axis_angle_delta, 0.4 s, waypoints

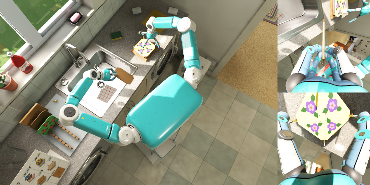R 534 -399 124, 0 1 -100, 7 -100 -1, 126, tips 0 -92 109, 92 0 110, 0 93 110, -93 0 110. L 437 46 255, -9 -69 -72, 70 -56 44, 4, tips 0 8 123, 10 0 123, 0 -10 123, -8 0 122. Base. Camera -134 290 1438, 28 -22 -93, -67 -74 -3

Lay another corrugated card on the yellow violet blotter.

right position: -0.1 -0.2 0.0; rotation: 0.34 -0.92 -0.19 0.1; thumb: 0.0 0.0 0.1; index: 0.0 0.0 0.0; middle: 0.0 0.0 0.0; ring: 0.0 0.0 0.0
left position: 0.0 -0.1 0.0; rotation: 0.81 0.23 -0.54 0.1; gripper: 0.0; thumb: 0.1 -1.6 -1.1; index: -2.4 0.0 -1.6; middle: 0.3 2.3 -1.5; ring: 2.1 0.0 -1.5
base: 1.1 -0.3 4.0
